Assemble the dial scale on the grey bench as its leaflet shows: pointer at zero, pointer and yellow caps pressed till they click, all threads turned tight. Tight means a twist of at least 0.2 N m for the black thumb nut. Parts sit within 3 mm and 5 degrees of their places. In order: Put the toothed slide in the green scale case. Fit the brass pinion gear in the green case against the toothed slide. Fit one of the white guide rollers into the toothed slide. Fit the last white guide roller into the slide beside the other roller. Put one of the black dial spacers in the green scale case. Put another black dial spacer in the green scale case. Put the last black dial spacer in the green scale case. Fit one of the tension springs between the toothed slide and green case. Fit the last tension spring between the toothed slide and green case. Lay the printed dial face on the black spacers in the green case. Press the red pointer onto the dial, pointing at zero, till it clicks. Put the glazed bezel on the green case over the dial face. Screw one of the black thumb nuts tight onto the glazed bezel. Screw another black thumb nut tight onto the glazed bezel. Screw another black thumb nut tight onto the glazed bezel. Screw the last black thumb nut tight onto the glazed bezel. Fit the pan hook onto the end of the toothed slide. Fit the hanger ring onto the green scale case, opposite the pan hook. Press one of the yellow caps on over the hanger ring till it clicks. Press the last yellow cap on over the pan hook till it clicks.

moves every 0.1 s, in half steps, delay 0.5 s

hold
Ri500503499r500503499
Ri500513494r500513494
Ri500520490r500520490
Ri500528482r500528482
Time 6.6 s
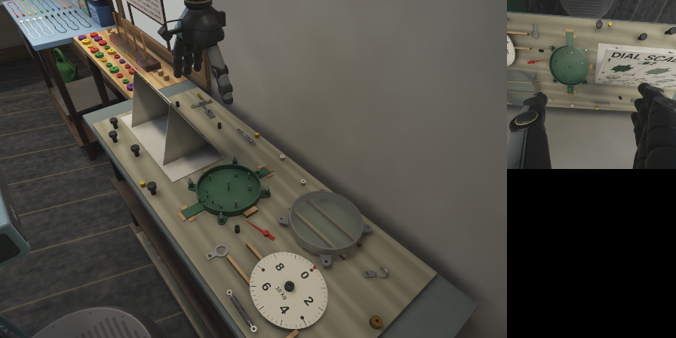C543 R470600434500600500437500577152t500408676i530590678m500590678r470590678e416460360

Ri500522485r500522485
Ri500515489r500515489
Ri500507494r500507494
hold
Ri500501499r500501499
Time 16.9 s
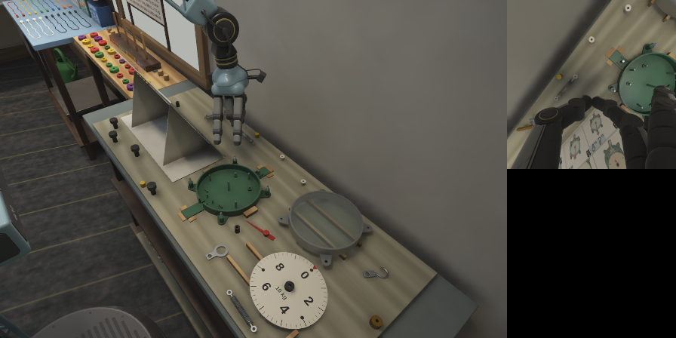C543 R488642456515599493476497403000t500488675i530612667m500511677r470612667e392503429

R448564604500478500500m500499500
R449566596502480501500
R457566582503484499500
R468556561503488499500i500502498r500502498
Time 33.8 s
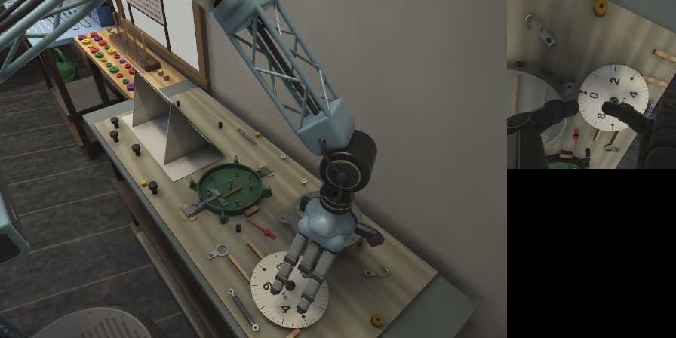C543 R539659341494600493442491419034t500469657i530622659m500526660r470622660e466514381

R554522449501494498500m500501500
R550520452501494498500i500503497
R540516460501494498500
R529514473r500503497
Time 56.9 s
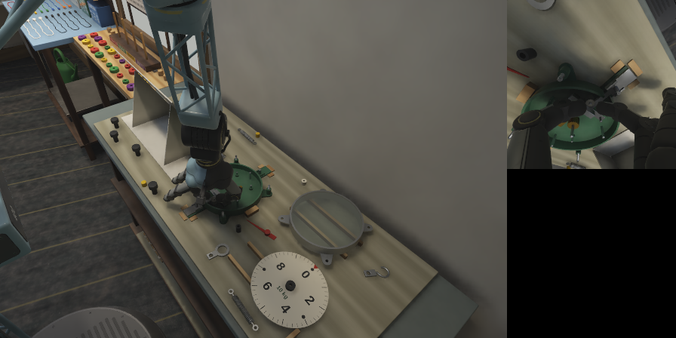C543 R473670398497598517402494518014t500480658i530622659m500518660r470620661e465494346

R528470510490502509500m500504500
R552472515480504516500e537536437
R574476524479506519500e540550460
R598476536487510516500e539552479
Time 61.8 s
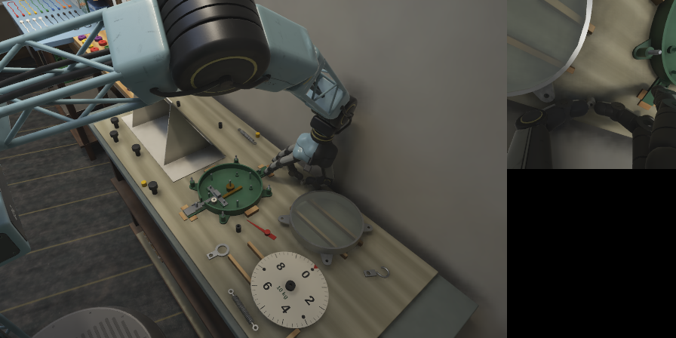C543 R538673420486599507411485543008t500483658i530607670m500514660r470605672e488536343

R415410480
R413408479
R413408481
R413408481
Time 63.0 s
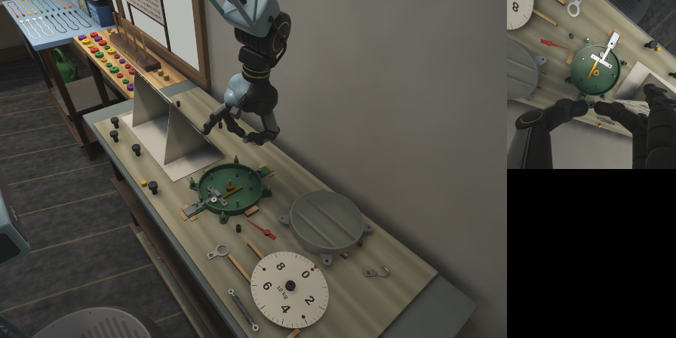C543 R491621409488599507411486543008t500483658i530598676m500514660r470598675e454479326

R482604497
R494610500
R498610499
R500612500500502500500
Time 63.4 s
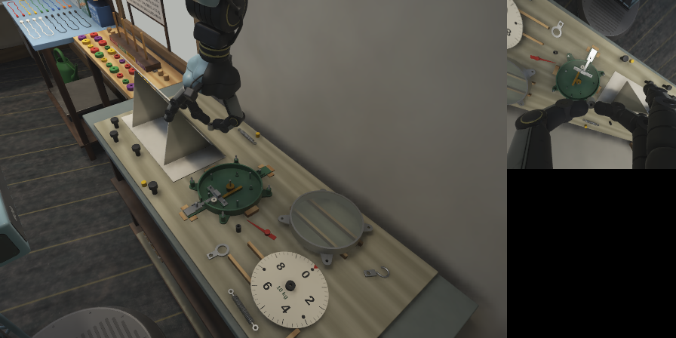C543 R471615404488599507411486543008t500483658i530598676m500514660r470598675e440468324

R500608500
R500600500
R500578500
R500556500
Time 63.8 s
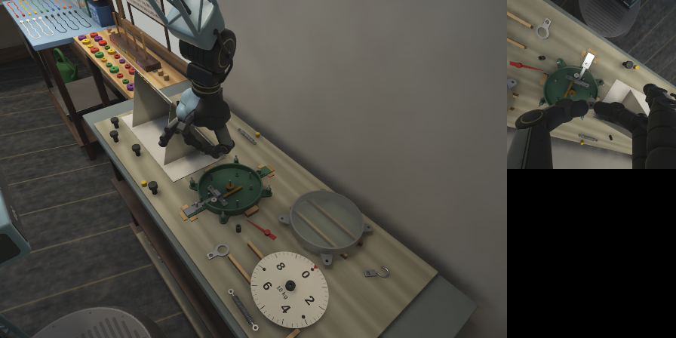C543 R468637404486599507411484543007t500483658i530598676m500514660r470598675e453479331

R500538500
R500530500
R500524500
R500522500
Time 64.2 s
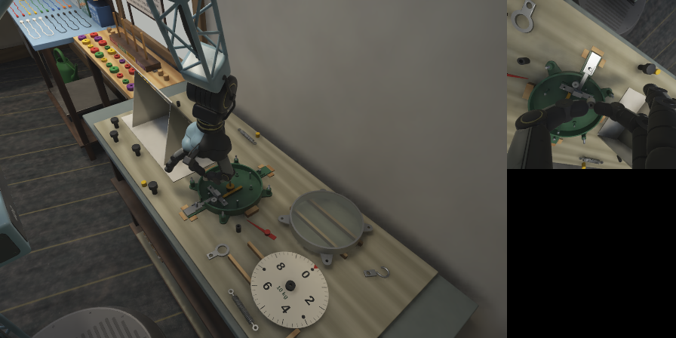C543 R468658404485599507411484543007t500483658i530598676m500514660r470598675e464491340

R500512500
hold
hold
hold
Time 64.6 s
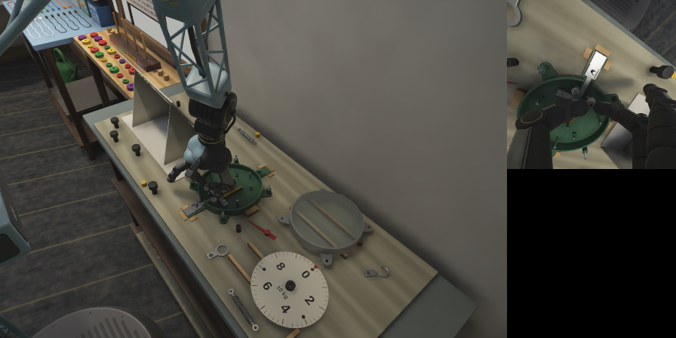C543 R468665404486599507411484544007t500483658i530598676m500514660r470598675e466495344

hold
hold
R500500500
hold
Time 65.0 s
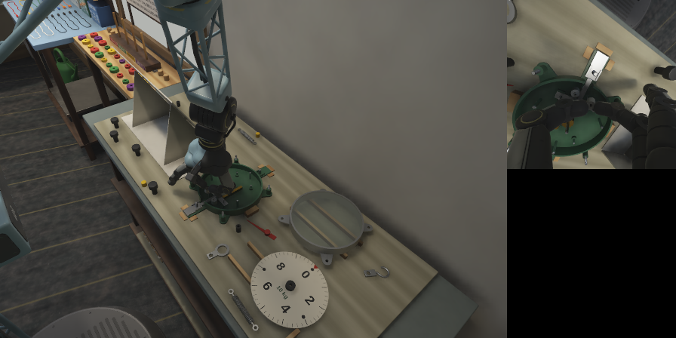C543 R468667404486599507411485544007t500483658i530598676m500514660r470598675e467496345

hold
R501502498498498490500e489490521
R499504497494498482500
R496504498494500478500e451468581
R497502501496500483500
R500500500498500490500
R503502499
R501504503
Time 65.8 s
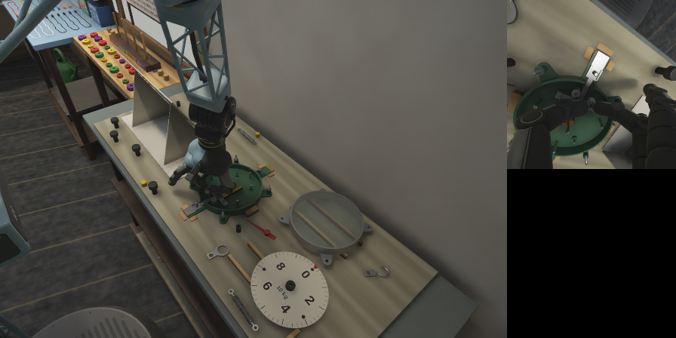C543 R469667403490599505410489543007t500483658i530598676m500514660r470598675e464494351

hold
R499502502
R499504502
R500506500
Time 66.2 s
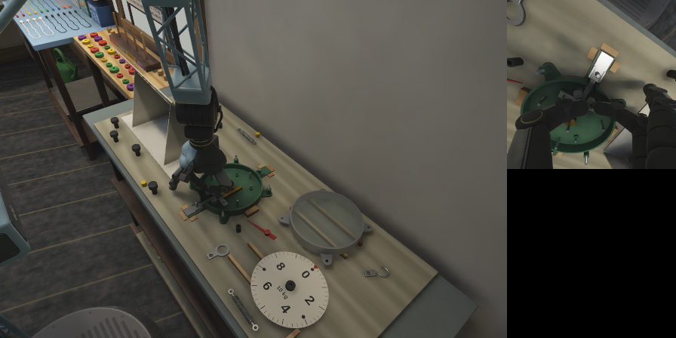C543 R469668403500600503410498543007t500483658i530598676m500514660r470598675e458491360

R501506498
hold
hold
hold
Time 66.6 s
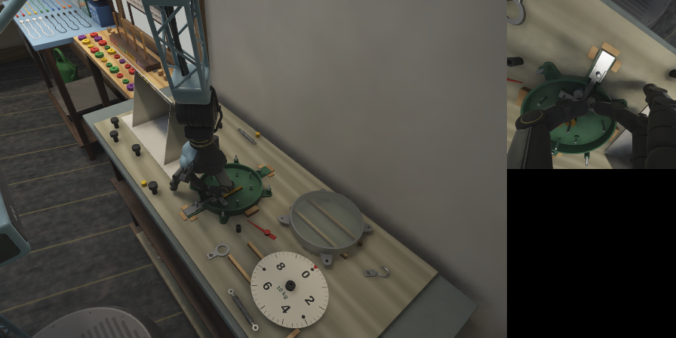C543 R469668404500600503410499543007t500483658i530598676m500514660r470598675e459491361

hold
hold
Rt500502499m500496498
Rt500501500m500499500
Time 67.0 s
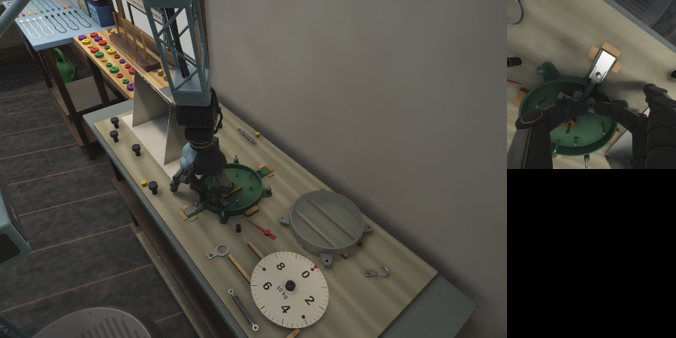C543 R469669403500600503410499543007t500483658i530598676m500514660r470598675e459492362

Rt500499500m500501500
hold
Rt500498500m500502500
Rt500498500i500511494m500503500r500511494
Ri500519488m500503500r500516490
Ri500519487r500520487
Ri500515488r500516488
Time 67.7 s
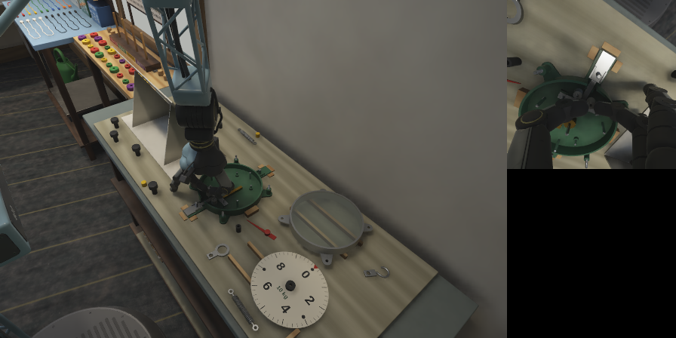C543 R469669403500600503410499543007t500483658i530598676m500514660r470598675e459492362

Ri500510492r500511491
Ri500507494r500506495
hold
hold
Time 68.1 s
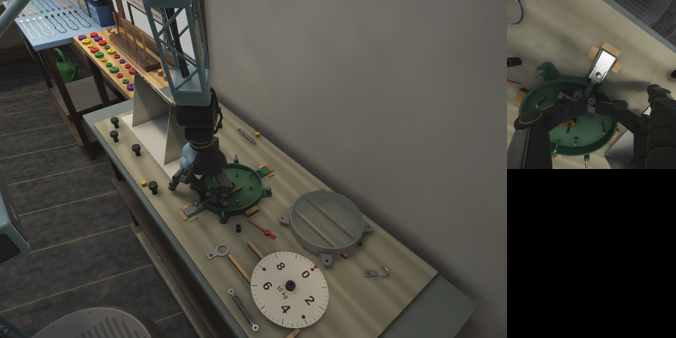C543 R469669403500600503410499543012t500481658i530610668m500517660r470609669e459492362

R505486493501498503500t500496500i500501499m500504500r500504497
R511476485501496503500
R525474467502492505500e520494421
R535478456502488510500e528504406
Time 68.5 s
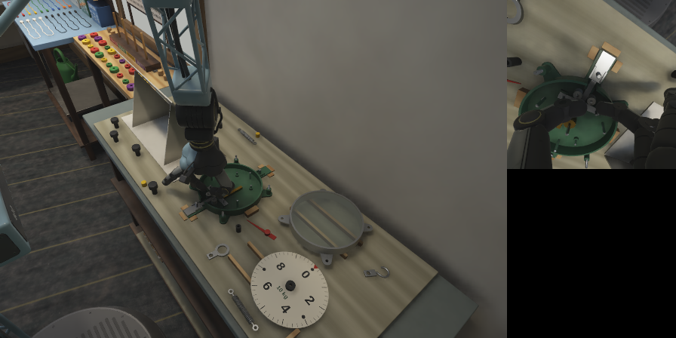C543 R469669403500600503410499543013t500481658i530623658m500517660r470620661e459492362

R546480446504486512500e531510394
R553482435503484514500e528514395
R555486430502482516500e524518406
R556500432502482512500
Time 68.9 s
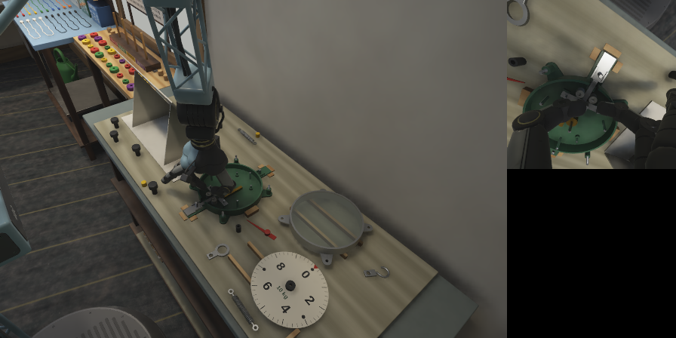C543 R470666401499600503409498541019t500478658i530624657m500520660r470624657e461490352

R552516437501484507500
R538524451501488503500
R527522466500490500500
R515520480
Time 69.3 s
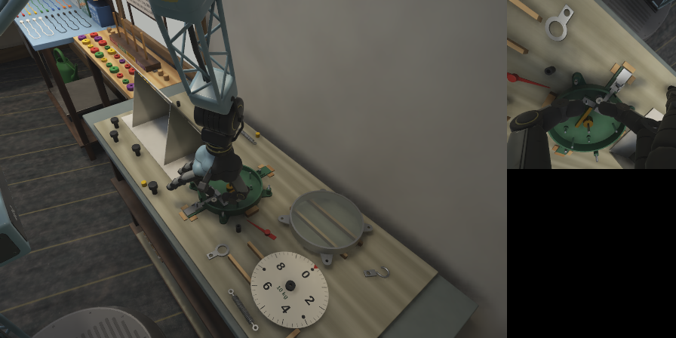C543 R478662391491600504406490532021t500477658i530624657m500521660r470625657e465492336

R508516490
R504510495
hold
hold
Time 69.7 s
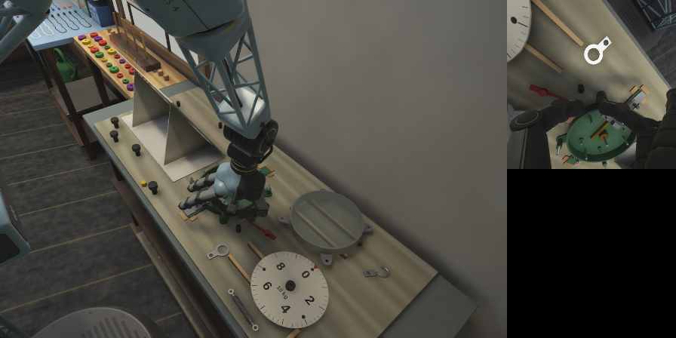C543 R489665377484599504403484520021t500477658i530624657m500521660r470625657e471499320

hold
hold
R498510499500498500500
R497518501
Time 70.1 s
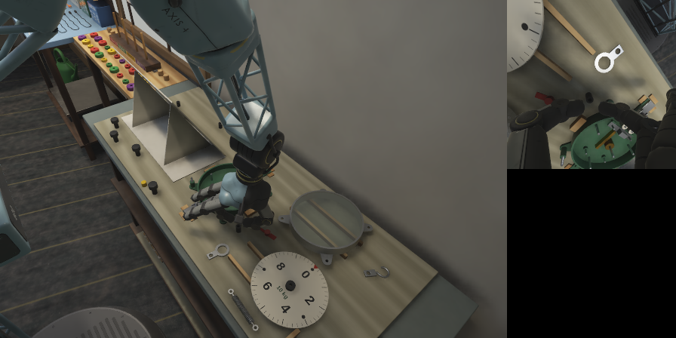C543 R491668375484599503403484519021t500477658i530624657m500521660r470625657e472501320

R497520501
R500514500
hold
R500502500
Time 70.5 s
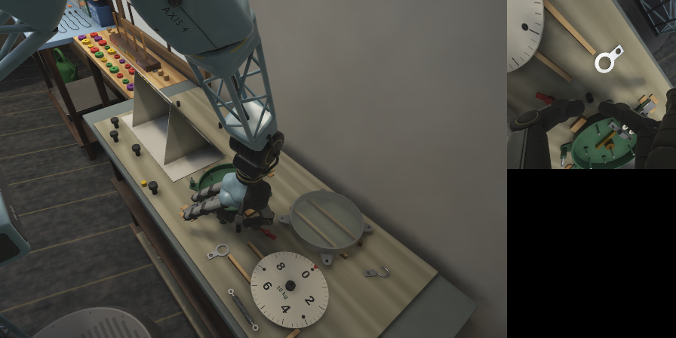C543 R491668375485599503403484518021t500477658i530624657m500521660r470625657e472501321

Rt500503500m500498500
Rt500507500m500495500
Rt500506500
Rm500495500
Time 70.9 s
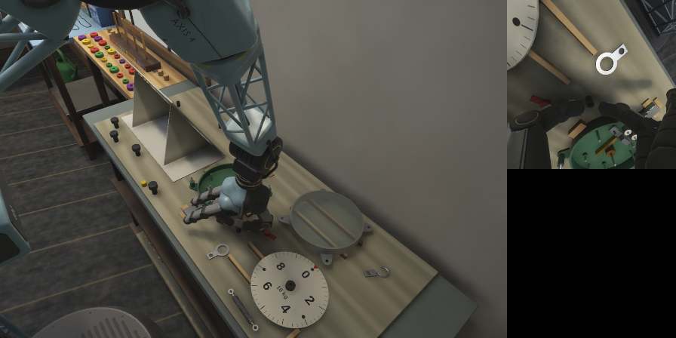C543 R491672375484599503403484518021t500477658i530624657m500521660r470625657e474503322

Rt500503500m500495500
R500500500t500503500m500495500
Rt500503500m500495500
Rt500504500m500495500
Rt500500499m500498499r500499501
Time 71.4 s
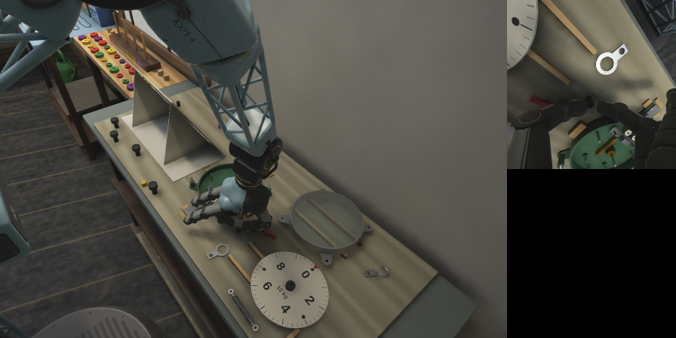C543 R491672376484599503403484518013t500481658i530624657m500518660r470625657e474503322

Rt500502498i500496504m500495497r500495504
Rt500504496i500493506m500492495r500493506
Ri500493506r500493506
Rt500505497i500492506m500492496r500492506
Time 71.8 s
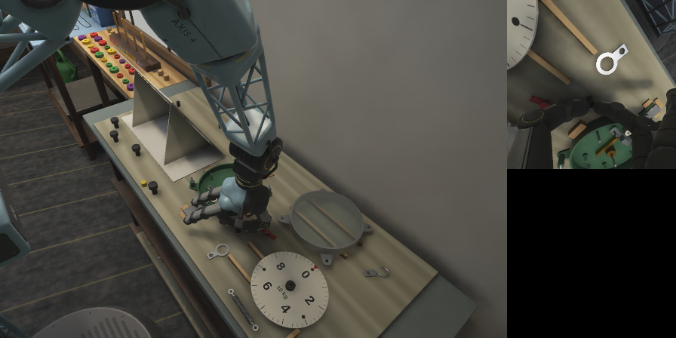C543 R491672376484599503403484518006t500484659i530624657m500513661r470625657e474503322

Ri500492506r500492506
Ri500492506r500492506
Ri500492505r500492505
Ri500492505r500492505
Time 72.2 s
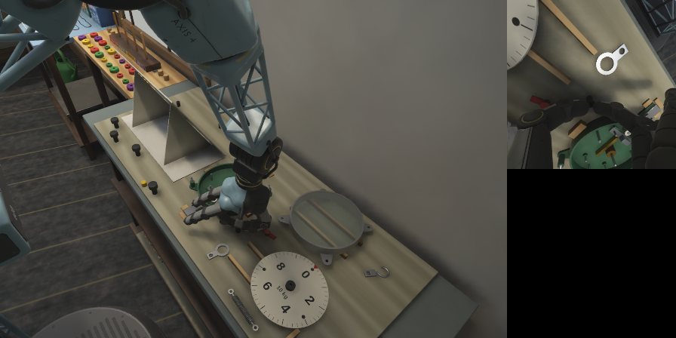C543 R491672376484599503403484518005t500483658i530620661m500513660r470620661e474503322

R500498500i500492505r500492505
R500486504i500492505r500492505
R498470514500498500500
R498454536500496500500
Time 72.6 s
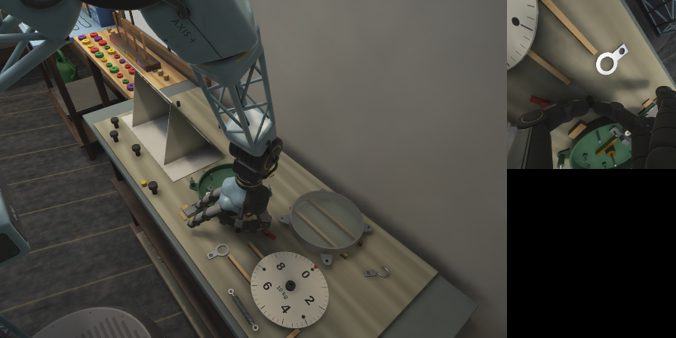C543 R491672376484599503403484518005t500483658i530611668m500512660r470611668e474503322

R496448557498494499500
R497458570498492499500
R496474572500490500500
R497490555
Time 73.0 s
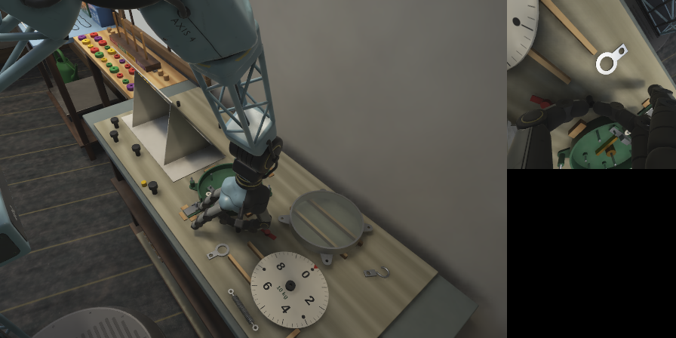C543 R491670376484599503403484518005t500483658i530601674m500512660r470601674e473501322

R497500538500496500500
R499510519500496500500
R499514508
R500512500502500501500
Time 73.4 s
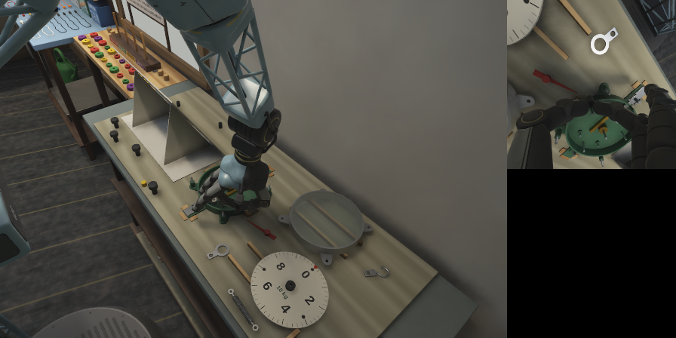C543 R490660388485599502402485513005t500483658i530599675m500512660r470599675e470498328

hold
hold
hold
hold
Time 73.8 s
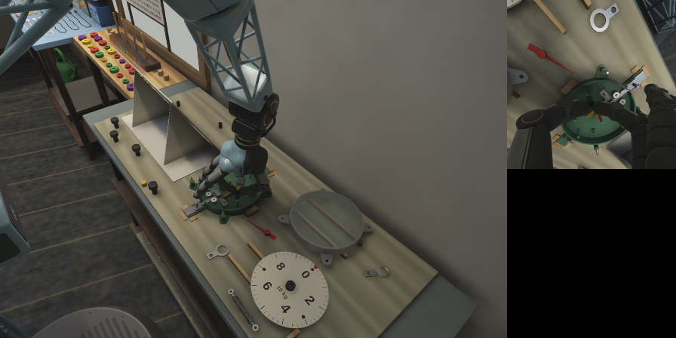C543 R490661395485599501402485510005t500483658i530599675m500512660r470599675e471499332

hold
hold
R500502500
R500506500
R500506500
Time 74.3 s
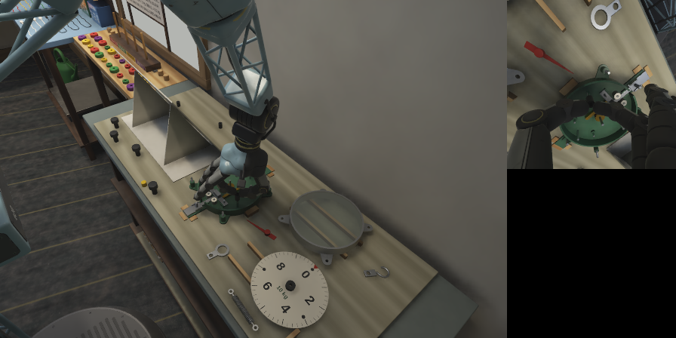C543 R490662395484599502402484510005t500483658i530599675m500512660r470599675e472500332

R500504500
R500502500
R499504502
hold
R499504502
R500504500
